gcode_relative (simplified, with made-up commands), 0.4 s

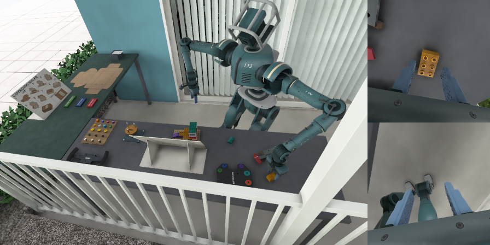R 327 -252 117, 0 0 -100, -15 -99 0, 56. L 313 501 45, 1 -1 -100, 15 99 -1, 46. Base. Camera 941 819 1129, -29 -64 -71, -84 53 -13

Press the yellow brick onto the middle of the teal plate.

T2 G91 G1 X1.1 Y-1.5 Z-22.0 A0.0 B0.0 C0.0 S35.6
